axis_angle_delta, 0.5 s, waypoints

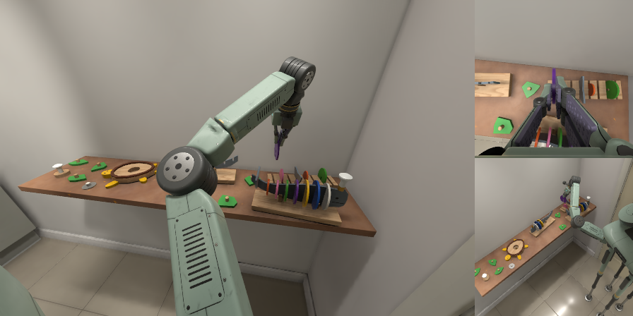R 808 196 210, 41 20 -89, 45 -89 1, 5. Base. Head 30 28. Camera 235 46 428, 77 45 -46, 50 -86 0

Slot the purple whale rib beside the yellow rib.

position: -8.0 17.4 1.2; rotation: 0.13 0.88 0.47 0.3; gripper: 0.0
base: 0.0 0.0 0.0
